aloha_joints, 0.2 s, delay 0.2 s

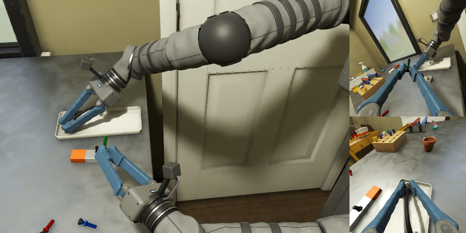R joints 93 -5 124 89 132 78 -139, 688 -513 24, 86 -3 -52, -3 -100 0, 10. L joints 55 -12 -40 36 -72 57 -149, 663 -270 126, 14 -99 7, -79 -16 -60, 12. Camera 791 199 671, -39 -62 -68, -85 53 0
[0.953, -0.211, -0.706, 0.633, -1.250, 1.001, -2.603, 0.10, 1.620, -0.087, 2.168, 1.561, 2.297, 1.365, -2.423, 0.08]

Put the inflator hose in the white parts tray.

[0.953, -0.212, -0.705, 0.633, -1.250, 1.001, -2.603, 0.00, 1.620, -0.087, 2.168, 1.561, 2.297, 1.365, -2.423, 0.21]
